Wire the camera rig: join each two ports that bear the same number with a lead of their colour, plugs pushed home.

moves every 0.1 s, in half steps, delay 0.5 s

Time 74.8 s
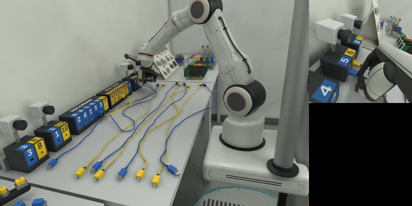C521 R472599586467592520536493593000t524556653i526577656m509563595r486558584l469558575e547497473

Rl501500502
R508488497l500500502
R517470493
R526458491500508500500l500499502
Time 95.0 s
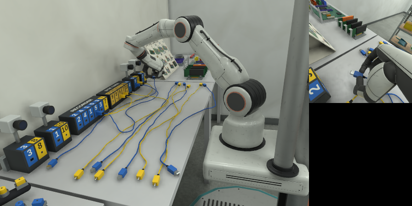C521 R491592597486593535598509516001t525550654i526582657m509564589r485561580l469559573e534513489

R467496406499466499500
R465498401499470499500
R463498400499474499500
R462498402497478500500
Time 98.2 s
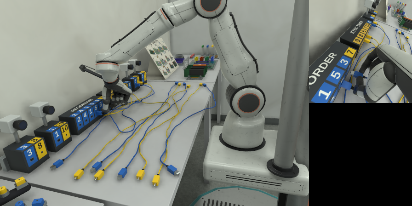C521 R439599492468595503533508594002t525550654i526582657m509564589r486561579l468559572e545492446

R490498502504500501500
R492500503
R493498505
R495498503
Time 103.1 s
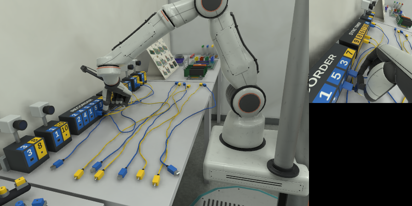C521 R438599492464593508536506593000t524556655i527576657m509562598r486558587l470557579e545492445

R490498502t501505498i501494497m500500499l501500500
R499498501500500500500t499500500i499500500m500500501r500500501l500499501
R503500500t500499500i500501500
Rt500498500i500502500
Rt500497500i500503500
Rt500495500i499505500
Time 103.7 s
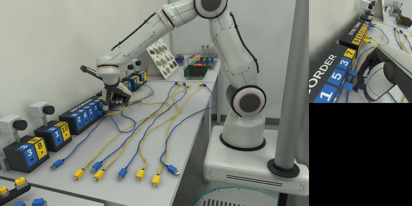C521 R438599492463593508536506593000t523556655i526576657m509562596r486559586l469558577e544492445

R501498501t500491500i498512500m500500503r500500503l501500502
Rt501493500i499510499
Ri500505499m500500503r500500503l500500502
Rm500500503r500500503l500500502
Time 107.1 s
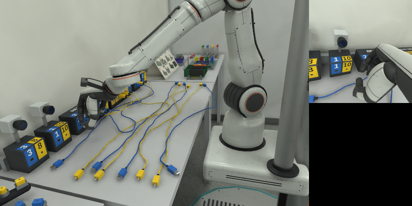C521 R425589436458590491445483581008t524546655i525588657m509561605r486557594l470555585e561488438

R491518465500490503500
hold
R500498500
hold
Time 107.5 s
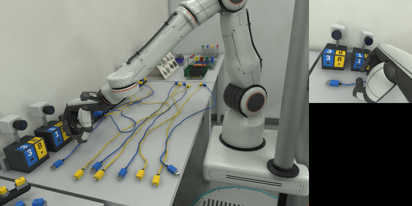C521 R420594418459590485426477564008t524546655i525588657m509561605r486557594l470555585e555489435

hold
R494502497
R485508487
R480516480
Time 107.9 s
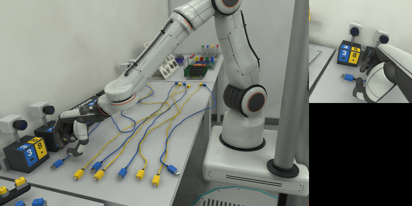C521 R417599409460590483421476556008t524546655i525588656m509561605r486557594l470555585e550491433

R482522478
R488524484
R495522493
R500514500
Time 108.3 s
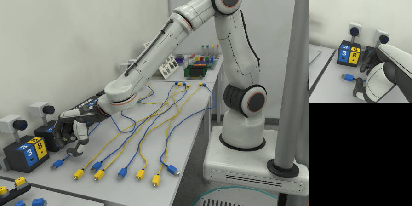C521 R417599409460590483421476557008t524546655i525588656m509561605r486557594l470555585e550491432

hold
R506498500
R511500497
R518498492497498497500
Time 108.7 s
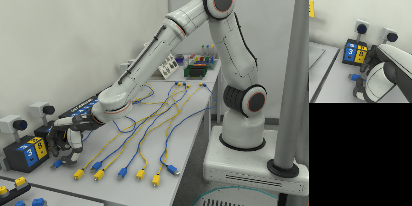C521 R413604405460590483421476557008t524546655i525588656m509561605r486557594l470555585e543493429

R523500489494494492500
R521502492494492486500
R514502496491490484500
R507502498489490482500i500499500
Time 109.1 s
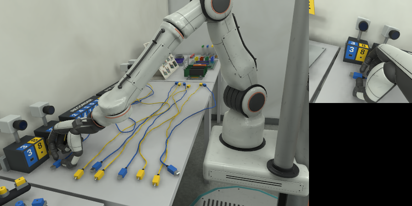C521 R413606405460590483421476557008t524546655i525588656m509561605r486557594l470555585e542494429

R504500498491490484500
R503500500492490485500
R503500500491492486500
R503500500492492488500
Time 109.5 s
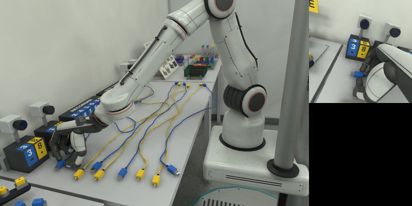C521 R417606402466591478418482555008t524546655i525588656m509562605r486557594l470555585e545493430

R503500500492492490500
R499498501
R497498503
hold
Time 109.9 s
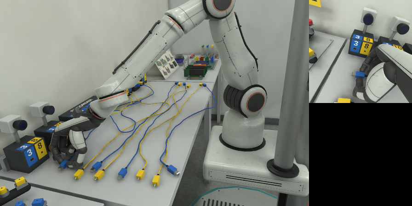C521 R419607401479593470413496549008t524546655i525588656m509562605r486557594l470555585e545493432

Ri499500500
hold
R501498501
R502498504t500504500i500496500
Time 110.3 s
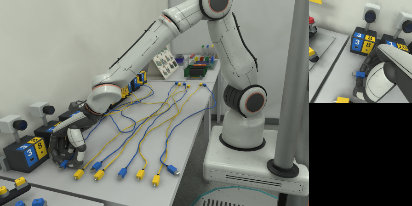C521 R419608401487593464411505545007t524546655i525588656m509562605r486557594l470555585e543493433

R502498507t500505500
R505498510i501495500
R505498507499500499500t500503500i501495500
Rt500500499i500498499
Rt501503497i501496497m500500497r500501496l500501497
Rt501507496i501493496m500500495r500500496l501500496
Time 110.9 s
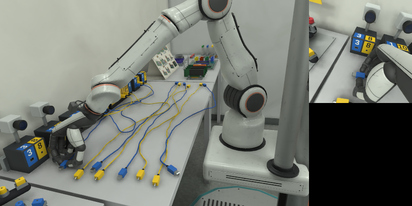C521 R418607401487593464411505545007t524546655i525587656m509561605r486557594l470555585e543493433

Rr500500496l501501496
R501498501t501508497i501493497m500500495r499500496l501501496
Ri501492497m500500496r499500496
Rm500500496r500501496l500501497
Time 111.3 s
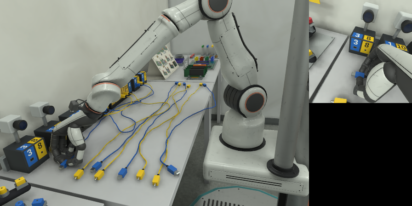C521 R419607402488592464411506545002t524549655i526583657m509561605r486557594l470555585e543493434

Rm500500496r500501496l500501497
Rm500500496r500501496l500501497
R501492499t501510496i502490495m500500496r500501496l500501497
R498470496t501511496i502489495m500501497l500501497
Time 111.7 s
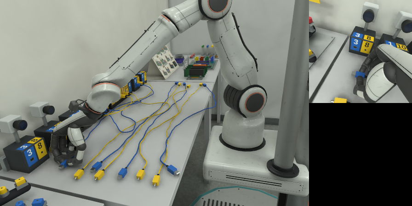C521 R419608402488592464411506545000t525551653i526583656m509562599r486557589l470557580e543493434

R497452492500506500500i502489494m500501497r499502498
R495448488503518500500t500512495i502488494m500502498r499502498
R496458486503528500500t501512495
R497470489503534500500
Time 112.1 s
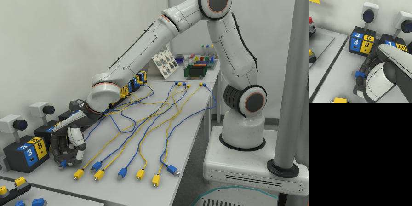C521 R419608402488592464411506545000t525551654i526582656m509562594r486558584l469558575e543493434

R498480490503536500500
R498486490501538501500
R500490492501538501500
R500494492503536500500
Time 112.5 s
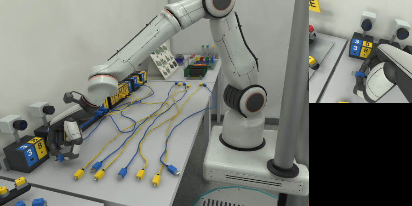C521 R418600400486593465414505550000t525551654i526583656m509563590r486560580l469559573e546492433

R500494492504536501500
R501498490503538500500
R500500492503538500500
R498500493503538500500
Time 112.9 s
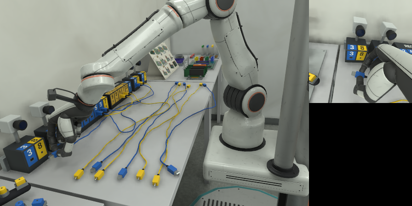C521 R416595398477593471430505571001t525551654i525583656m509564589r486560580l469559572e545493430

R497500492503536500500
R497502492503536500500
R497502492503536500500
R497502495503536500500
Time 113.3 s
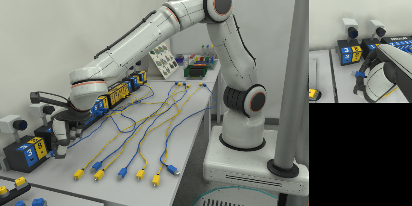C521 R416594397470593481452503588001t525551654i525583656m509564589r486560580l469559572e541496424

R494504495501536499500
R491506495503538500500
R490506496503538500500
R486508498503536500500
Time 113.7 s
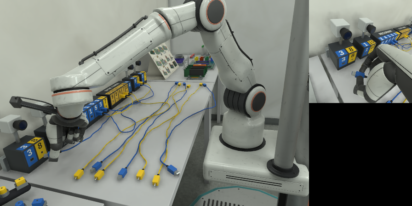C521 R415594396466593491478501598001t525551654i525583657m509564589r486560580l469559572e533501417

R480510501503536500500
R476514503503536500500
R473518506501532501500
R468522509501524501500
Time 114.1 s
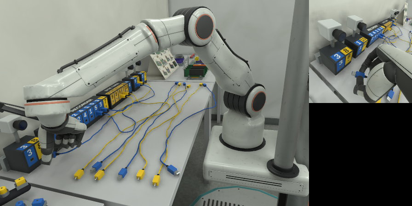C521 R413594395465594503506500600001t525551654i525583657m509564589r486560580l469559572e524510411

R471520511500516500500
hold
hold
R503496500
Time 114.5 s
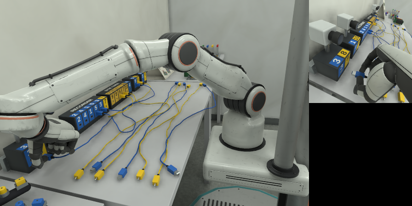C521 R409596395468594514533498594001t524551654i525583656m509564589r486560580l469559572e512526404

hold
hold
R501498501
hold
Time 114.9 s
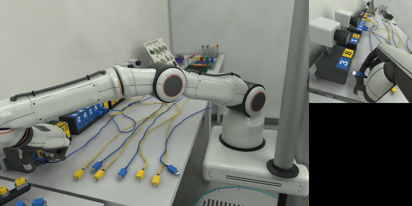C521 R403600397470594518545497589001t524551654i525583656m509564589r486560580l469559572e503544402

hold
hold
hold
Rt502511496i503487493r500501499
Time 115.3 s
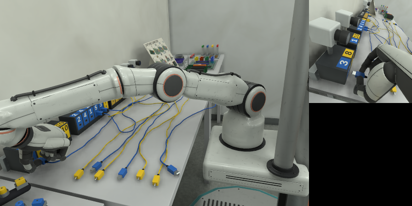C521 R403600397470594518545497589001t524551654i525583656m509564589r486560580l469559572e503543402

hold
R501498501500498500500
R497496503497494500500
R495494503496490499500
R495494503496490499500
R497496500
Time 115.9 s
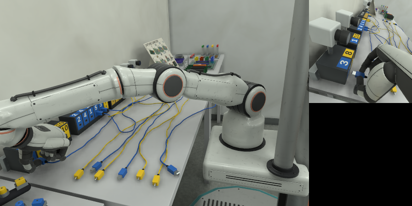C521 R403600397470594518545497589001t525551654i526582656m509564589r486561580l469559572e503544402

R500496500499498499500
hold
hold
R503496503
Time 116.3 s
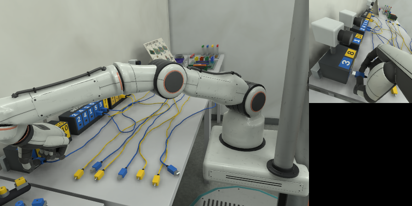C521 R402600397469594515540499592001t525551654i527582657m509564589r486561579l469559572e504541403

R503496503499500501500
R503496505
R503496505497502500500
R502496504
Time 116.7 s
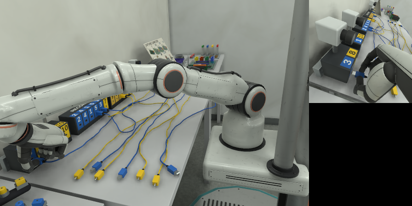C521 R402600396470594513539499592001t525551654i527582657m509564589r486561579l469559572e504541403

R500496503
R497498503
R496498504
R493500505
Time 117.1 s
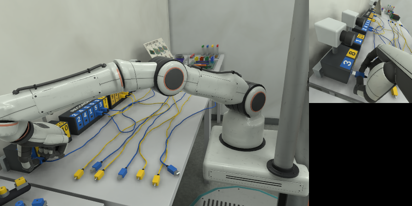C521 R402599397470594513539500592001t525551654i527582657m509564589r486561579l469559572e504539404

R490498505
R492498506
R492498506
R489496506
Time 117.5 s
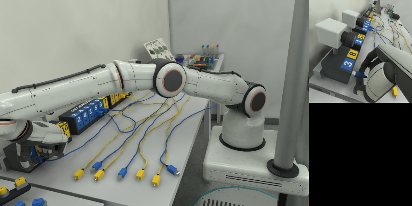C521 R401599397470595512539501592001t525551654i527582656m509564589r486561579l469559572e504541404

R489498506
R490498508
R496500507
R499500507
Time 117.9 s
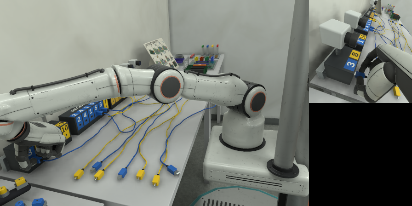C521 R399599398470595512539501592001t524551654i527582656m509564589r486561579l469559572e502545404

hold
hold
R502498504t503507497i501493496
R503496503t500501500i500499500
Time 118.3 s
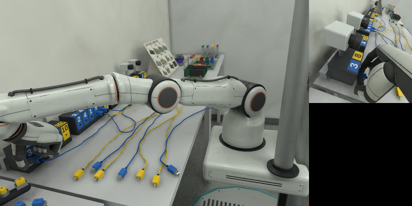C521 R397599398470595512539501592001t523551654i527582656m509564589r486561579l469559572e500552404

Rt500499500i500501500
R504496501499498501500t500499500i500502500
R515496498500498503500t501498500i500502500
R528496493502496504500t501498500i500503500
R533498490502494504500t500498499
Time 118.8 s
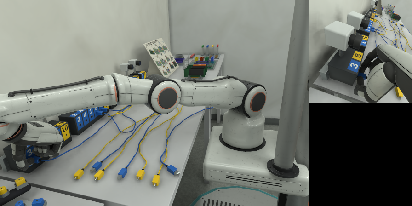C521 R397599398470595512539500592001t523550654i527582656m509564589r486561579l469559572e500552403

R532496491502494504500
R524498494499494504500t500499500i499501500m500498507r500498506l501498505
R514498496500496503500t501500500m500499508r500498505l500498504
Ri499501500m500500508r500497509l501497508
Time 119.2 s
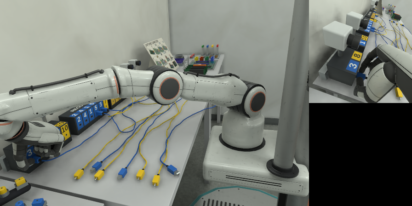C521 R398599398469594513538501592005t523548655i527584656m509564589r486561579l469559572e501546404

Rt501500500m500500508r500499507
Rm500499507r500499506l500500504
Rt501503500i500498500m500499506r500500505l501500504
Rt500505500i500495500
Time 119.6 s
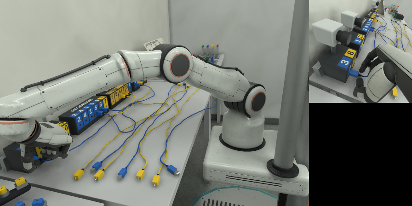C521 R403599396465593512534501594007t523546654i526586656m509562593r486559583l469558575e509531405

R504500501r500500502
Rt500503500i500495500l500500501
Rt500502500i500495500
Rt500503500i501495500
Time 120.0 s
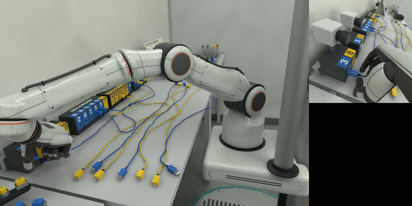C521 R403599396465593512534501594007t524546654i525587656m509562603r486557591l469556582e509530405

Rt500503500i501495500
Rt500504500i501495500
Rt500504500i499500500
Rt500499500i500499499
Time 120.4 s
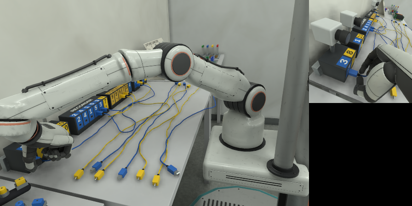C521 R404599396465593512534501594000t524551654i526582657m509561605r486557594l470555585e509530405

R501498501t501503498i501495497m500500499r500500498l501500499
Rm500500497r500500497l501500498
Rm500500497r500500497l500501497
Rm500500497r500500497
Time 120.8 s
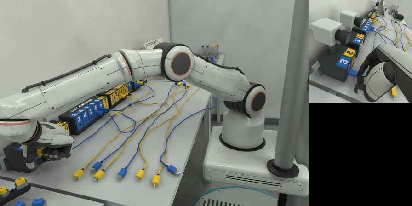C521 R404599396465593512534501594000t524554655i527577657m509561605r486557594l470555585e509530405

hold
R496496502l501500499
R492494503
R489494506
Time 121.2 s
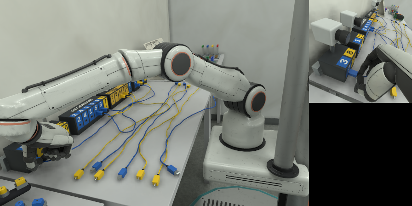C521 R404599396465593512534501594000t525555654i527576656m509562603r486557592l470556583e509530405

R488494508
Rt501504498i501494497m500500498r500501499l500500499
Rt501505498r500501498
Ri501493497l500500499
Rt501506498i501492497m500500499l500500499
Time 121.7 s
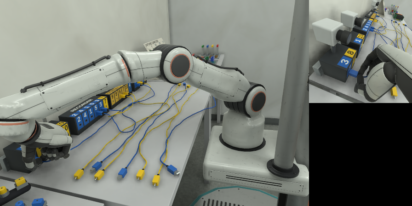C521 R403599396465593512534501594000t524555654i527576656m509561601r486557590l470556581e509531405

hold
R496496504t501502498i501497497m500500501r500500501l501500501
R503498503t501495500i500505499m499500503r500500503l501500502
R503498503t500491501i499510500m499499505l500500502
Rt500490501i498511501m500500503r499500503l500500502
Rm500500503r499500503l500500503
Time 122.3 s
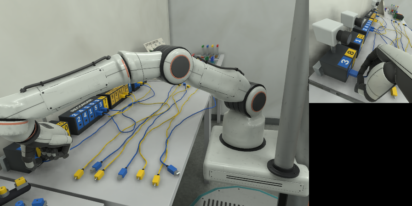C521 R403599396465593512535501594000t524556654i526577657m509562599r486558588l469556580e508532405

Rt500498500m500501502
Rr500499502l501499502
hold
hold
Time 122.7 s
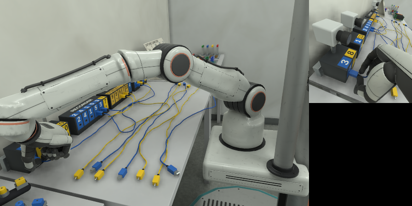C521 R403599396465593512534501594001t524549654i526584656m509561603r486558590l469556582e509531405

hold
R514478496
R527458494499496501500
R532452494499482501500
R534462498499470499500
R531474498499464499500
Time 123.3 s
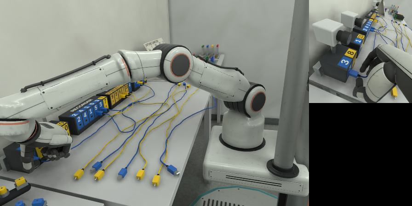C521 R403599396465593512534501594008t524546655i525588656m509562605r486557594l470555585e509531405

R527482500499462499500
R523488502499462499500
R520490505499462499500
R519492506499462499500
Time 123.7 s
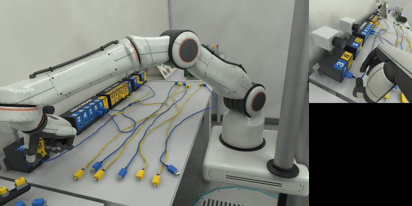C521 R408592395463593508525501597008t524546655i525588656m509562605r486557594l470555585e515522406

R517494505500462500500
R516498503500462500500
R514498505499462499500
R515498508499462499500
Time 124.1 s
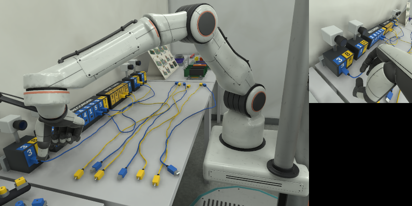C521 R413589394463593497497502600008t524546655i525588656m509562605r486557594l470555585e527507413

R515500508497462500500
R517502505497464500500
R519502506499462499500
R522504506499462499500
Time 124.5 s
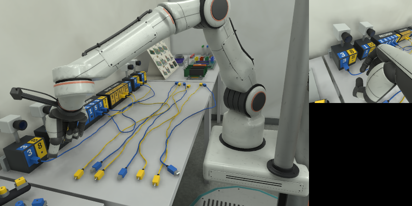C521 R416589394466593486468502595008t524546655i525588656m509562605r486557594l470555585e537498420

R523508507497462500500
R526510504499462501500
R531514504499462501500
R541522502499464499500
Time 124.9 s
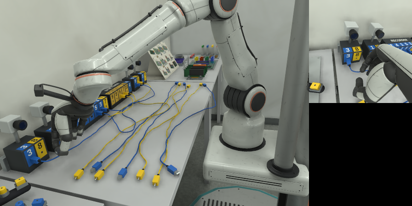C521 R420590395472593476442504582008t524546655i525588656m509562605r486557594l470555585e546493426

R550530502499466499500
R550532502499472499500
R545530500499482499500
R528518501499492499500
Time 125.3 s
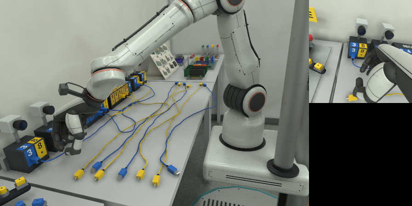C521 R425592395480593469421504561008t524546655i525588656m509562605r486557594l470555585e553490432

hold
hold
R501498501500500500500
hold
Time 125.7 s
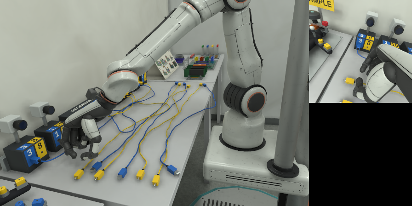C521 R435599395489593465409505541008t524546655i525588656m509562605r486557594l470555585e559488436

hold
R497506489
R490512475500498500500
R489520471
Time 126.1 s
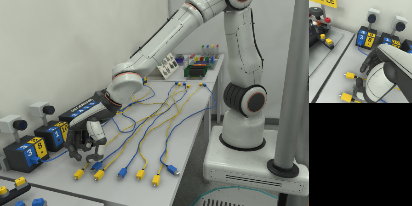C521 R438600395490593464408505540008t524546655i525588656m509562605r486557594l470555585e560488436

R490524475
R495526485497500500500
R498520496
R501512501
